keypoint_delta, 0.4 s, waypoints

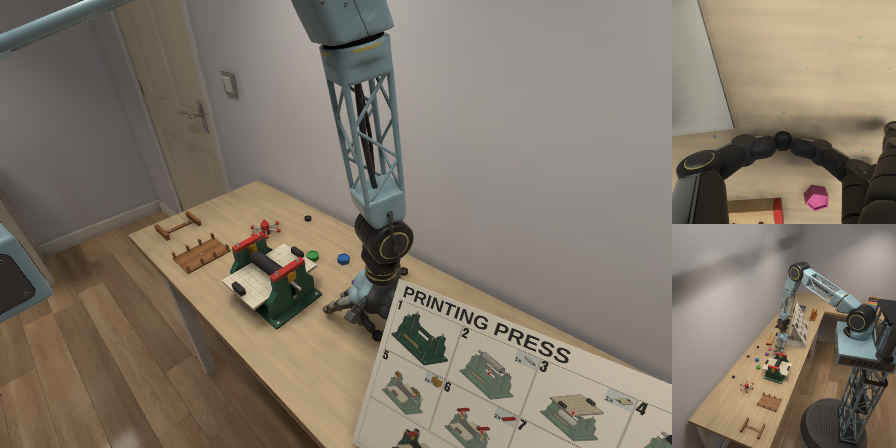R 71 626 482, 0 100 0, -72 0 69, 16, tips 0 -22 158, 30 125 157, 0 18 160, -30 124 157. Base. Camera 640, -2 56 83, 100 3 0

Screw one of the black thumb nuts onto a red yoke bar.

R497468501491500513511500489t500506497i500486511m500490495r500488510
